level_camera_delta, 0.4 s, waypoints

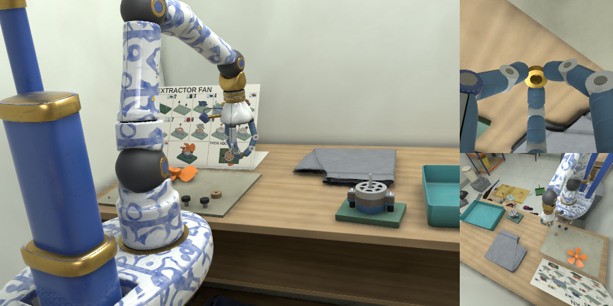R -16 445 1322, 1 100 -1, 33 1 94, 16, tips 0 -17 146, 14 8 146, -13 8 146. Base. Camera 595, -3 32 95, 99 10 0

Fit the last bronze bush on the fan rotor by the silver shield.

R628478434499507500485t500509496i487493493m512493494 B500500500
